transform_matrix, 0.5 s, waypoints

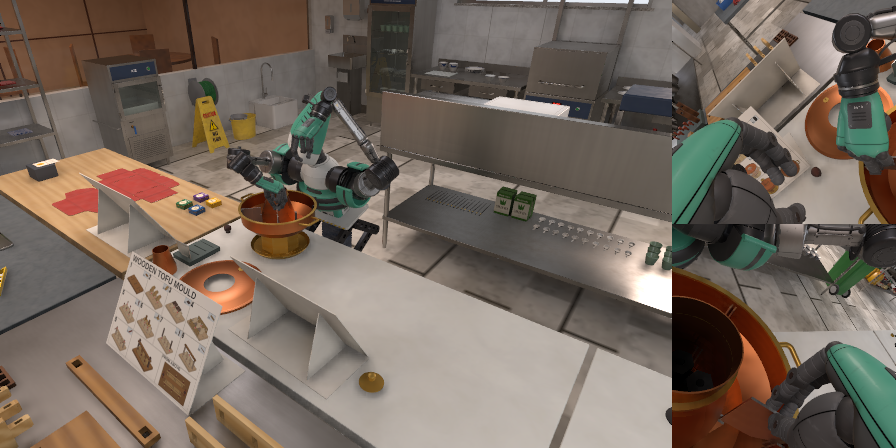R 468 104 231, -4 6 -100, -69 72 7, 0, tips 15 40 124, 24 52 126, 7 53 125, -10 42 56, -22 42 51. L 426 213 444, 0 -1 -100, -99 16 0, 24, tips 15 -27 125, 24 -66 125, 6 -66 125, -10 -40 66, -22 -39 60. Base. Camera 1507 1209 981, -69 -54 -48, -62 79 0
right matrix: -0.727 -0.685 -0.041 0.468 -0.687 0.725 0.059 0.104 -0.011 0.071 -0.997 0.231; gripper: 0.000; thumb: 0.015 0.040 0.124; index: 0.024 0.052 0.126; middle: 0.007 0.053 0.125; ring: -0.010 0.042 0.056; little: -0.022 0.042 0.051
left matrix: -0.161 -0.987 0.001 0.426 -0.987 0.161 -0.006 0.213 0.006 -0.002 -1.000 0.444; gripper: 0.024; thumb: 0.015 -0.027 0.125; index: 0.024 -0.066 0.125; middle: 0.006 -0.066 0.125; ring: -0.010 -0.040 0.066; little: -0.022 -0.039 0.060
base: 0.000 0.000 0.000

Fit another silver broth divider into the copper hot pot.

right matrix: -0.727 -0.685 -0.041 0.468 -0.686 0.725 0.059 0.104 -0.011 0.071 -0.997 0.226; thumb: 0.017 0.060 0.115; index: 0.021 0.043 0.120; middle: 0.005 0.044 0.121; ring: -0.010 0.042 0.057; little: -0.021 0.041 0.052
left matrix: -0.161 -0.987 0.002 0.425 -0.987 0.161 -0.006 0.213 0.005 -0.003 -1.000 0.444; index: 0.024 -0.067 0.125; little: -0.021 -0.039 0.060
